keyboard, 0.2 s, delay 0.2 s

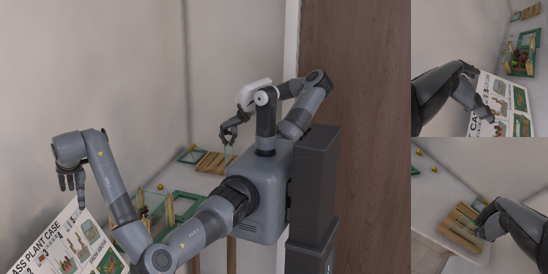R 80 891 2022, -3 100 1, -93 -3 37, 5, tips 17 36 124, 24 57 125, 6 57 125, -13 40 66. L -374 683 1210, 0 100 1, 37 1 -93, 96, tips 17 13 122, 29 -106 123, 6 -107 125, -18 -107 121. Camera 1015, -1 39 92, 100 3 0

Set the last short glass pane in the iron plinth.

R> x5 thumb 1 5 -3 index 1 0 -2 middle 0 0 -2 ring 0 0 -1
